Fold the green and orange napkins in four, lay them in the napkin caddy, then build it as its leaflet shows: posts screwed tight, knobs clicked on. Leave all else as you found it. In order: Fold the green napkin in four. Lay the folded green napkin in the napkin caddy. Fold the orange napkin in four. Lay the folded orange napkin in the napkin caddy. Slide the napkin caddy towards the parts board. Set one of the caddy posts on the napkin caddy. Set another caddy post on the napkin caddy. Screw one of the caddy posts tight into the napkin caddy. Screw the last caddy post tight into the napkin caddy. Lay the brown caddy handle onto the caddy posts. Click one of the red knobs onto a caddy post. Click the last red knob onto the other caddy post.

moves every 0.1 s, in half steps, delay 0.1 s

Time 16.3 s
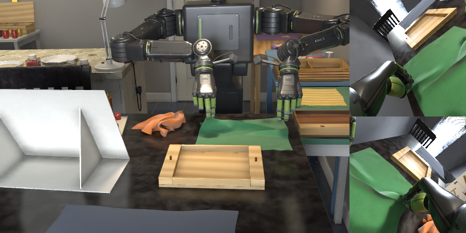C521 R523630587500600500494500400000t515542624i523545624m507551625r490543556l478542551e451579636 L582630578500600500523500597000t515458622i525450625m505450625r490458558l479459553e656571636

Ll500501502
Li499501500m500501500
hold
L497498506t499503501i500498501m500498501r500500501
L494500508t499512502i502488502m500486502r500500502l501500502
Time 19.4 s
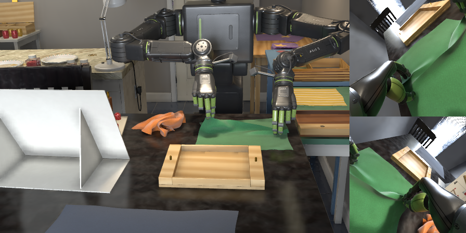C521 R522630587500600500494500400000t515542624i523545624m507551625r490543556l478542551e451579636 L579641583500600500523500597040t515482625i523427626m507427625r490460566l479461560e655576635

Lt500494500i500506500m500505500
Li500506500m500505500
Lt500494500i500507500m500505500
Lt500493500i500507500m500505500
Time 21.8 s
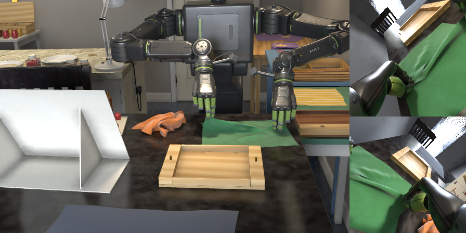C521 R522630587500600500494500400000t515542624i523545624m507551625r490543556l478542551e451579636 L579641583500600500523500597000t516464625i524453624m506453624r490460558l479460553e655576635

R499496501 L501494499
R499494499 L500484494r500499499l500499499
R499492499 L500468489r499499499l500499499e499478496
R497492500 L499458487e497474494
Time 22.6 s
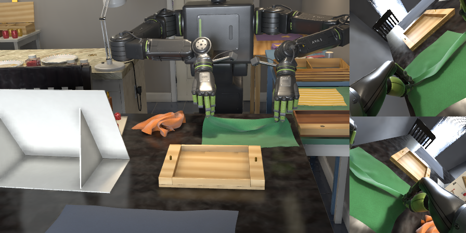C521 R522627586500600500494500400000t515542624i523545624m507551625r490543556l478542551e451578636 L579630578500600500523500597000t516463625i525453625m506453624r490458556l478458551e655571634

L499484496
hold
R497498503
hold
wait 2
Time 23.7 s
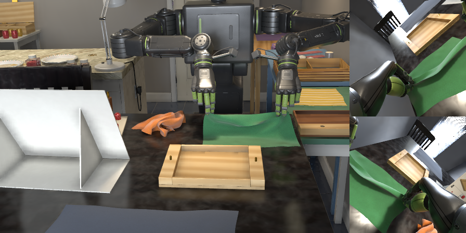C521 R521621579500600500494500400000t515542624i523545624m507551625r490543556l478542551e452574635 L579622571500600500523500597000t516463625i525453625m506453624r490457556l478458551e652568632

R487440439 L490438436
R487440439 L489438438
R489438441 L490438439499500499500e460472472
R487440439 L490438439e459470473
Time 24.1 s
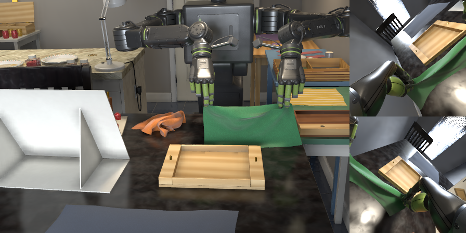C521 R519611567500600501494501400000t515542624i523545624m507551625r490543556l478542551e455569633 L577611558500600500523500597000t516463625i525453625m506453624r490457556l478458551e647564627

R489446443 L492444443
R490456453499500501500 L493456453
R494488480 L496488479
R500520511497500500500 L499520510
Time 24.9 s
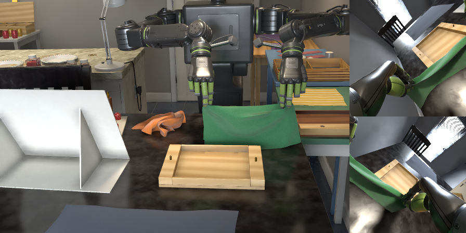C521 R519613565500600495494495400000t515542624i523545624m507551625r490543556l478542551e455571633 L577613556499600495523505597000t516463625i525453625m506453624r490457556l478458551e646564627

R508556571484500501500 L508556571484500504500
R508554571484500501500 L508554571484502504500
R507554572483500500500 L510556572484502504500
R508552574483500500500 L510552575483500506500
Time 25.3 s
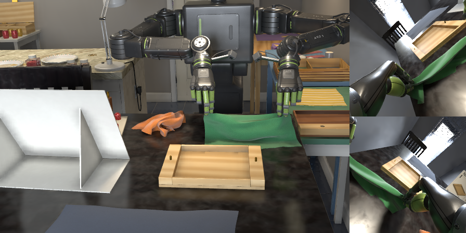C521 R521625579499598482494482402000t515542624i523545624m507551625r490543556l478542551e449579637 L579625571496598483523518596000t516463625i525453625m506453624r490457556l478458551e656572636

R508546576482500501500 L508546576482500504500
R508542576482500501500 L510542578482500504500e528526540
R510536572483500500500e508510497 L508536574483500503500
R510532569486500500500e530448473 L507530569486502503500
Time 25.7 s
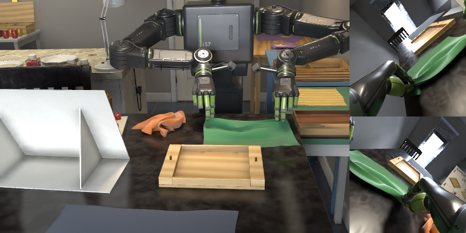C521 R523633593499596470495470405000t515541624i523545624m507551625r490543556l478542551e449585639 L581634584493595471522530593000t516463625i525453625m506453624r490457556l478458551e661577643

R508524562490500501500e548416461 L507524561490502501500
R504518552494500503500e554428466 L508518554493500501500
R503514542496502501500e547458476 L504514544496500501500
R501510533e535480485 L503510534
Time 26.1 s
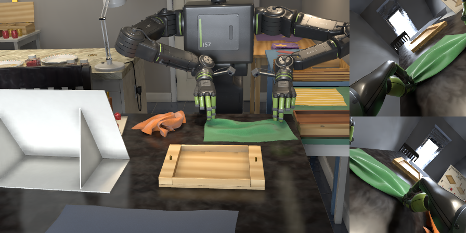C521 R525639605498593463495463407000t515541624i523545624m507551625r490543556l478542551e457573632 L583639596492593464522537590000t516463625i525453625m506453624r490457556l478458551e665581649

R500504520e517490492 L500504520
L499504510500500500500
hold
hold
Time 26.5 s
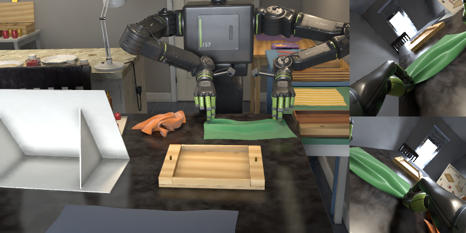C521 R525640608498593462494462408000t515541624i523545624m507551625r490543556l478542551e462571630 L583639600491592463521538590000t517463625i525453625m506453624r490457556l478458551e666582651

L500502500
Rt504530485i497491496m498487492r500500501 Lt502467484i494513493m499511493r500501501l500500501
Rt502512494i500502500m499499497r500498503l501498502 Lt500484493i498499499m500498498r500502503l501502502
Rt500492500i502518503m500513500r500499505l501497505 Lt499505499i500485502m501484501r500501505l501503507
Rt500483501i500521502m501517501r500499505l501498508 Lt498513500i501482501m501483501r500501506l501502507
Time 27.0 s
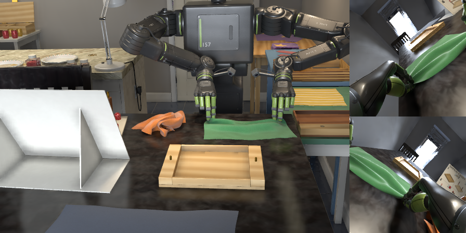C521 R525640608498593463494463407000t515542623i524550626m506554624r490541559l479540553e462571630 L583639600491593463521538590000t517460623i524447625m506448623r490458559l479460554e666582651

Rt500480501i500518500m500517501r500499504 Lt498517501i499486499m500481502r500501504
Rt500489500m500508500r500500502l500500503 Lt499511501i499490499m500490501r500500502l500500502
Rm500501500r500500502l500500501 Lt500509501i499496500m500497501r500500502l500500502
Rr500500502 Lt500509501m500501500r500500502l500500501
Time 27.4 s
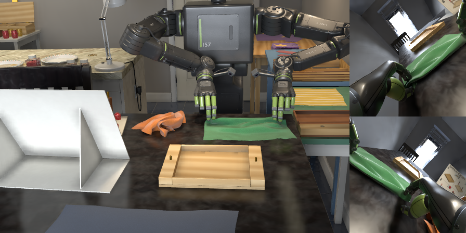C521 R525640608498593463494463407029t515525624i524568626m506570625r490541563l479539559e462571630 L583639599491593463521538590024t515471624i524432625m506430625r490459563l478461559e666582651

Rr500499503 Lt500509501r500500502
Rr500500502 Lt500509501r500501501
Rr500500501 Lt500509501r500501501
hold
Lt500509502r500500501
Re510484496
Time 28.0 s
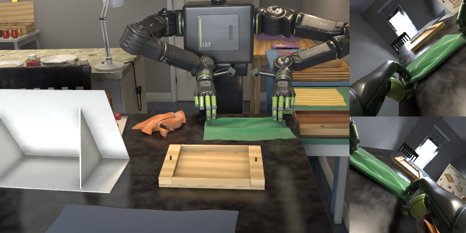C521 R525640608498593463494463407029t515525624i524568626m506568625r490540566l479539559e462571630 L583639599491593463521538590027t515474623i524432626m506432625r490460566l478461560e666582651

Re530452490
R500498503500498500500e548430489 Lt500509502
Re557426492
Re565430497 L500504503
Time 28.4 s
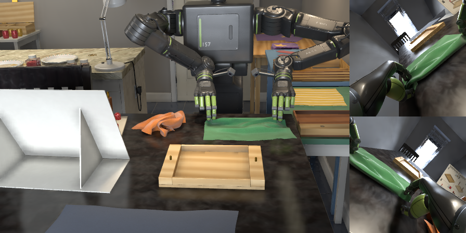C521 R525640608498593462495462407029t515525624i524568626m506568625r490540566l479539559e468562629 L583639599491593463521538590027t515474624i524432626m506432625r490460566l478461560e666582651

Re569432502
R496496501501500501500t500495501i500506500m500506500e566434507 L500502503501500499500t499515500i500494500m500494500
R496484499510500501500e540430517 L500490500508500497500t499517500
R496470499518502501500e501430524 L499476499517498494500t499517500
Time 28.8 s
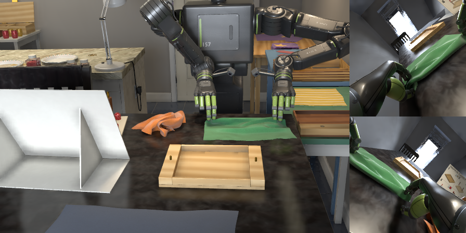C521 R525638608498594465495465407036t515521625i524572626m506573625r490540566l479539559e483544630 L584638599492594466522535591039t515481625i524427626m506427625r490460566l478461560e666581651

R496454499527502499500t500498500e469426534 L497456494524498493500t500512500
R496446499533500499500 L494440494530500493500t501496500
R497440497533498499500 L496434496533502493500t501491500
R500440497533496499500 L496438496531502492500t500490500
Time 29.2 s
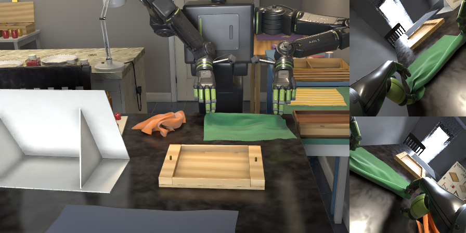C521 R525628608499599486494486401040t515520625i524574626m506574625r490540566l479539559e475528639 L583628599497599486523514596045t515486625i524426626m506426625r490460566l478461560e665573648

R506450497527490499500 L492452494524510493500
R510464496517482500500 L489466489517518494500
R511482497508472500500 L484480484508526497500
R513490496501466499500 L482490482503532500500
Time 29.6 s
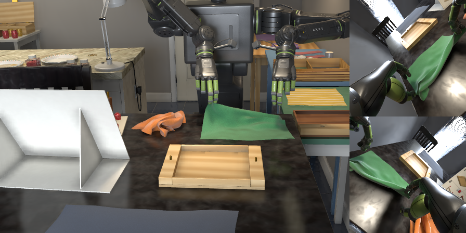C521 R527620607500600500504500400040t515519625i524574626m506574625r490540566l479539559e471521645 L582621597500600499533501595040t515481625i524426626m506426625r490460566l478461560e663569645

R513494496499466499500 L482494482500536500500
R514496497500466500500e493498504 L482494482500536500500
R514496497500466500500e496498504 L482494482499534501500
R516494496500466500500e496498504 L483494480499534501500
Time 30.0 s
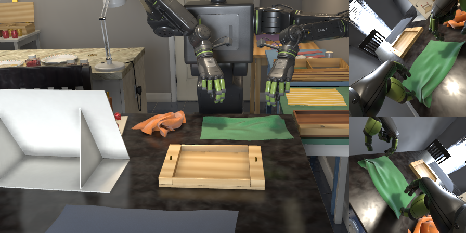C521 R530620606500600500533500406040t515519625i524574626m506574625r490540566l479539559e468521646 L578620592500600500559500581040t515481625i524426626m506426625r490460566l478461560e662569643

R516494496499464499500e497498503 L482494482499534499500
R516494496499464499500e504494501 L482494482499534499500
R516496496500466500500e513492501 L479496482500534500500
R517498497500466500500e524490501 L477496483500534500500
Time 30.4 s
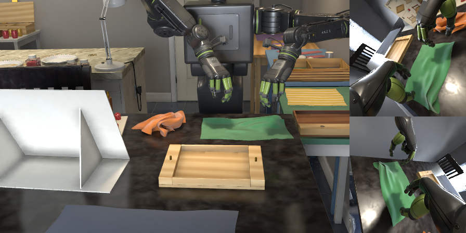C521 R534619604500600500554500416040t515519625i524574626m506574625r490540566l479539559e468520647 L574619588500600500575500566040t515481625i524426626m506426625r490460566l478461560e660568640

R521498499500466500500e540484503 L475498486500536500500
R524498499500466500500e555478504 L473498487500536500500
R528498497501466499500 L470498487500534500500
R530498496499466499500 L468498487499534499500
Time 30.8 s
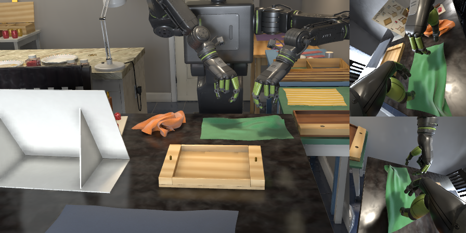C521 R540619603500600500576500435040t515519625i524574626m506574625r490540566l479539559e480514648 L568619584500600500591500541040t515481625i524426626m506426625r490460566l478461560e654569633

R527498499499470499500e541500496 L469500491499530499500
R523500500500474500500e518510490 L470500493500526500500
R521502501501474499500 L470500493500526500500
R527500501501470499500 L469500491500530500500
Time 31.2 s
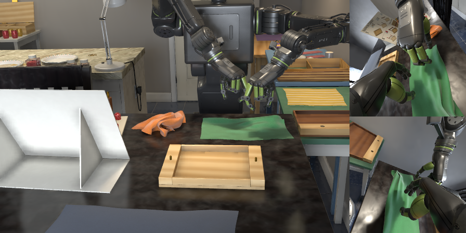C521 R545619602500600500587500451040t515519625i524574626m506574625r490540566l479539559e486515648 L563619582500600500597500522040t515481625i524426626m506426625r490460566l478461560e649570628

R533498499500468500500e518520482 L467500490500532500500e458504469
R534500497500466500500e513526479 L466502489499534499500e453502467
R530500499499466499500e509528477 L466500489499532499500
R525500500499472499500e504526479 L469500491500528500500
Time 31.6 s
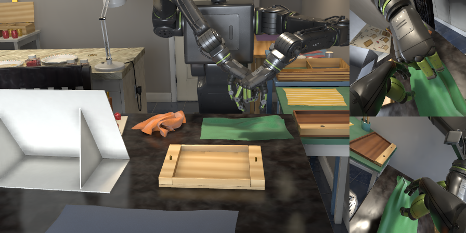C521 R552619602500600500596500474040t515519625i524574626m506574625r490540566l479539559e490518644 L556620579500600500600500498040t515481625i524426626m506426625r490460566l478461560e640571622

R518498501500480500500e501522482 L477498497500520500500
R510498501e501514490 L487498501500510500500
Re501506496
hold
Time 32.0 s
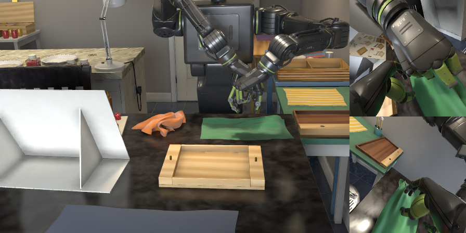C521 R556620601500600500599500485040t515519625i524574626m506574625r490540566l479539559e490522641 L552620578500600500599500485040t515481625i524426626m506426625r490460566l478461560e633572618

hold
R487498510499508499500 L499498501
R474494517499516499500e475488508
R467490524500524500500e469480517
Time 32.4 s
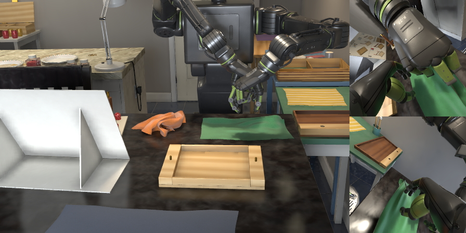C521 R554620602500600500598500481040t515519625i524574626m506574625r490540566l479539559e489522641 L552620578500600500599500486040t515481625i524426626m506426625r490460566l478461560e633572618

R462490530500530500500e476472524
R460490531500532500500e482468530
R459490530500532500500e482470530
R457490528500532500500
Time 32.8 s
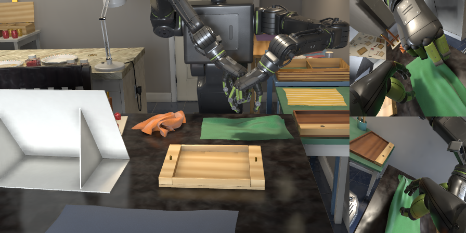C521 R547618608500600500592500460040t515519625i524574626m506574625r490540566l479539559e483516647 L552620578500600500599500486040t515481625i524426626m506426625r490460566l478461560e633572618

R457490528500532500500
R459490530500532500500
R457490531500532500500e469486523
R459490530501532501500e462490521
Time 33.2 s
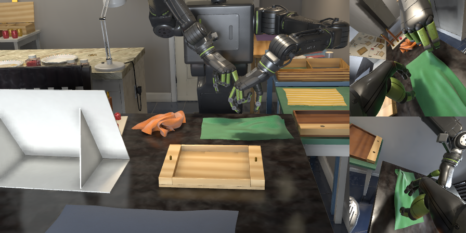C521 R537616614501600500578499437040t515519625i524574626m506574625r490540566l479539559e475510654 L552620578500600500599500486040t515481625i524426626m506426625r490460566l478461560e633572618

R459490530500532503500e456498518
R459490530499532501500e453502518
R460490528500530500500e453506515
R466492525500526500500e456510510
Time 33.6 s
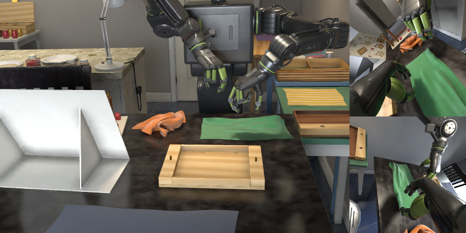C521 R528614620500600500560499420040t515519625i524574626m506574625r490540566l479539559e464511658 L552620578500600500599500486040t515481625i524426626m506426625r490460566l478461560e633572618

R473494521500520500500e463512506
R487498513500510500500e482508501
R496498504e496504499
Re501500499
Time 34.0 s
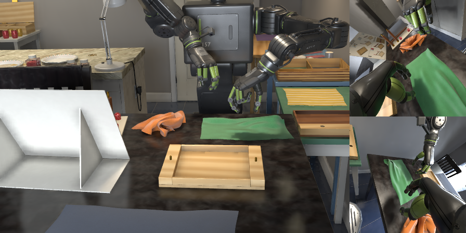C521 R524614623501600500553499415040t515519625i524574626m506574625r490540566l479539559e458512659 L552620578500600500599500486040t515481625i524426626m506426625r490460566l478461560e633572618

hold
R500500503
hold
hold
R503500506503504497500
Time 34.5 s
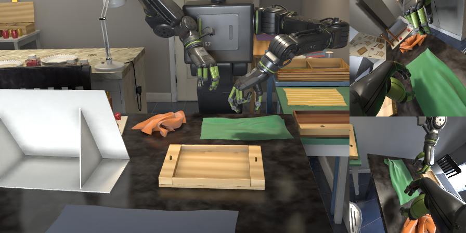C521 R525614623500600500553500415040t515519625i524574626m506574625r490540566l479539559e458512659 L552620578500600500599500486040t515481625i524426626m506426625r490460566l478461560e633572618

R506500511509508494500
R511502517514512489500
R518502521521516482500
R523502528527522476500
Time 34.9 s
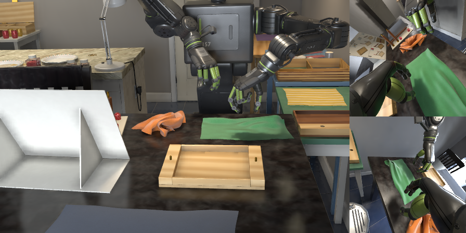C521 R528614626509599510545505411040t515519625i524574626m506574625r490540566l479539559e457514657 L552620578500600500599500486040t515481625i524426626m506426625r490460566l478461560e633572618

R527500533533528473500
R534498537540534469500e490518490
R541492538545538466500e492518489
R545486540552544462500e486524486
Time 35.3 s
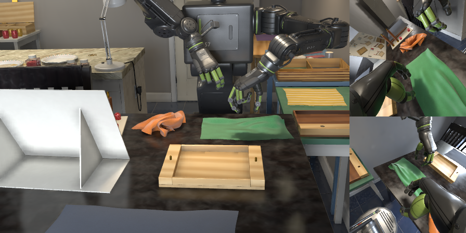C521 R535614633532590529528520406040t515519625i524574626m506574625r490540566l479539559e455517656 L552620578500600500599500486040t515481625i524426626m506426625r490460566l478461560e633572618

R548478537558548459500e482528484
R551470534565552458500e479532484
R552462527569556456500e479536484
R551454520576560455500e477538486
